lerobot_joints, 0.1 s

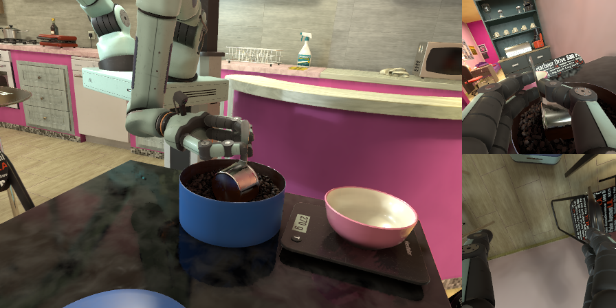R joints -31 57 -6 65 -37 81 -79, 659 62 977, 0 0 -100, 0 100 0, 152, tips 0 -92 177, 15 90 178, -15 90 178. L joints 39 53 -5 127 105 -136 133, 317 698 889, -8 100 0, 97 8 -21, 0, tips 0 8 176, 15 -13 178, -15 -8 178. Torso joints 507. Camera 760 1061 1074, -71 -62 -33, -67 74 6
{"right_j1.pos": -30.9, "right_j2.pos": 56.8, "right_j3.pos": -5.8, "right_j4.pos": 65.2, "right_j5.pos": -36.9, "right_j6.pos": 80.6, "right_j7.pos": -79.3, "right_grip.pos": 100, "right_thumb_x.pos": 0.0, "right_thumb_y.pos": -91.8, "right_thumb_z.pos": 176.7, "right_index_x.pos": 15.2, "right_index_y.pos": 90.2, "right_index_z.pos": 178.2, "right_middle_x.pos": -15.2, "right_middle_y.pos": 90.2, "right_middle_z.pos": 178.2, "left_j1.pos": 38.8, "left_j2.pos": 53.2, "left_j3.pos": -4.7, "left_j4.pos": 127.0, "left_j5.pos": 105.3, "left_j6.pos": -135.9, "left_j7.pos": 133.0, "left_grip.pos": 0, "left_thumb_x.pos": 0.0, "left_thumb_y.pos": 8.1, "left_thumb_z.pos": 175.8, "left_index_x.pos": 15.2, "left_index_y.pos": -13.1, "left_index_z.pos": 177.6, "left_middle_x.pos": -15.2, "left_middle_y.pos": -8.0, "left_middle_z.pos": 177.6, "t1.pos": 507.0}

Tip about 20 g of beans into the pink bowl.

{"right_j1.pos": -30.9, "right_j2.pos": 56.8, "right_j3.pos": -5.8, "right_j4.pos": 65.1, "right_j5.pos": -37.0, "right_j6.pos": 80.7, "right_j7.pos": -79.3, "right_grip.pos": 100, "right_thumb_x.pos": 0.0, "right_thumb_y.pos": -91.7, "right_thumb_z.pos": 176.7, "right_index_x.pos": 15.2, "right_index_y.pos": 90.1, "right_index_z.pos": 178.2, "right_middle_x.pos": -15.2, "right_middle_y.pos": 90.1, "right_middle_z.pos": 178.2, "left_j1.pos": 38.9, "left_j2.pos": 52.7, "left_j3.pos": -3.6, "left_j4.pos": 126.4, "left_j5.pos": 105.8, "left_j6.pos": -136.5, "left_j7.pos": 121.9, "left_grip.pos": 0, "left_thumb_x.pos": 0.0, "left_thumb_y.pos": -19.1, "left_thumb_z.pos": 159.7, "left_index_x.pos": 15.2, "left_index_y.pos": 14.2, "left_index_z.pos": 163.6, "left_middle_x.pos": -15.2, "left_middle_y.pos": 13.3, "left_middle_z.pos": 166.6, "t1.pos": 506.9}
